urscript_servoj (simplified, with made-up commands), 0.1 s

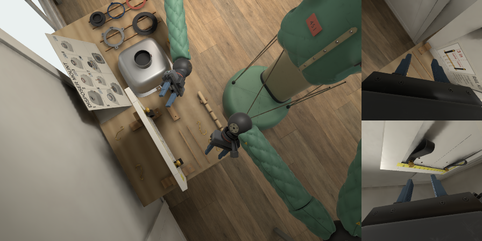R joints 52 55 -85 120 -89 -50 88, 710 -123 337, 69 54 48, -6 71 -71, 46. L joints 68 46 -90 131 31 -100 -52, 645 163 228, 58 24 -78, 63 -74 24, 52. Torso joints 782. Base. Camera 769 112 1261, -7 -14 -99, -86 51 -1
right: servoj([0.9064, 0.9672, -1.4867, 2.0882, -1.5478, -0.8648, 1.5353])
right: rq_move(149)
left: servoj([1.1940, 0.8059, -1.5740, 2.2934, 0.5381, -1.7447, -0.9037])
left: rq_move(134)
set_torso([0.782])
set_base([0.000, 0.000, 0.0000])

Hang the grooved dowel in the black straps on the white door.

left: servoj([1.1417, 0.8065, -1.5258, 2.2858, 0.6272, -1.7538, -0.7983])
set_base([0.000, 0.000, 0.0003])
